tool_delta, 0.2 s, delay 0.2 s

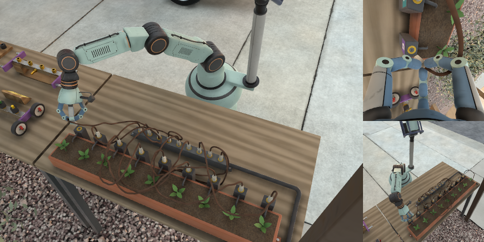R -473 906 766, -12 90 -41, -66 -38 -64, 8, tips 0 -13 130, 11 4 133, -11 5 133. Base. Camera 1908, -3 77 64, 100 3 0

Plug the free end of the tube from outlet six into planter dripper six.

R499491512499512505492t500502499i489496493m510495494 B500500500
